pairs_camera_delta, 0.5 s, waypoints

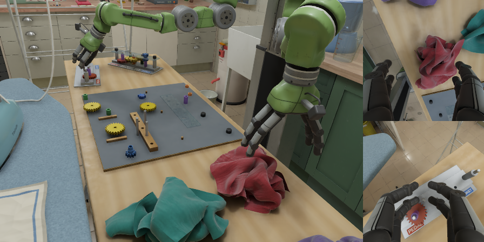R -426 -250 1168, -60 62 51, 23 -47 85, 18, tips 18 -17 146, 18 17 147, -18 18 146, -18 -17 146. L 216 53 597, -4 87 49, -99 1 -10, 126, tips 18 74 147, 18 -74 147, -18 -74 147, -18 74 147. Base. Camera 454, 4 -87 -49

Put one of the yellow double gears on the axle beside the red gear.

R: position x=+2 y=-22 z=-16 rotation rx=+0.1 ry=-0.4 rz=-0.3 grip=+4 thumb thumb_x=+0 thumb_y=-3 thumb_z=+0 index index_x=+0 index_y=+3 index_z=+0 middle middle_x=+0 middle_y=+3 middle_z=+0 ring ring_x=+0 ring_y=-3 ring_z=+0 | L: position x=+0 y=+0 z=+0 | base forward=+0 left=+0 turn_left=+0.0
